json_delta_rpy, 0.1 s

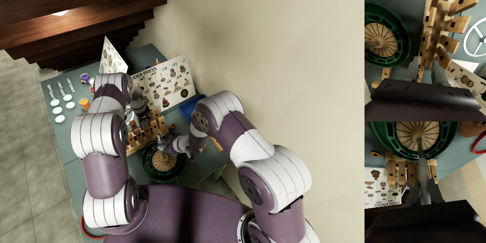R 362 175 235, 20 68 -71, -96 28 0, 25. L 492 318 195, 0 0 -100, 72 70 0, 34. Base. Camera 13 15 975, 56 11 -82, 19 -98 0

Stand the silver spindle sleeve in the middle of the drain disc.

{"right": {"position": {"x": 0.2, "y": 0.0, "z": -18.9}, "grip": 0.00}}
